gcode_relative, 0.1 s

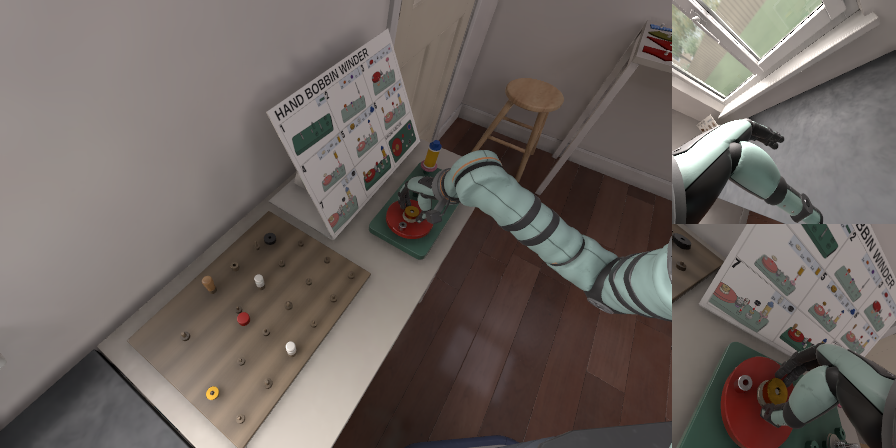R 186 -581 60, -1 0 -100, 43 -90 0, 33, tips 13 16 104, 20 62 105, 5 62 105. L 537 159 319, 0 0 -100, -100 0 0, 81, tips 13 10 103, 18 -89 104, 3 -90 105. Base. Camera 402 -136 612, -7 -60 -79, -100 8 3

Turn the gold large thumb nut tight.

T1 G91 G1 X0.0 Y0.0 Z0.0 A0.0 B0.0 C0.0 S32.5
T2 G91 G1 X0.4 Y0.0 Z-0.2
